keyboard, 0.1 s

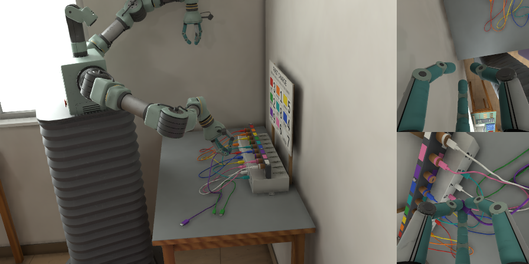R 72 750 1536, 49 87 1, -87 49 -4, 7, tips 0 -9 143, 11 6 144, -11 6 144. L -46 374 2043, 0 100 0, 37 0 -93, 30, tips 0 23 147, 20 -11 147, -20 -11 147. Camera 902, -3 39 92, 100 7 0

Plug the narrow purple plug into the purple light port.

R> d16 f8 w4 l1 x2
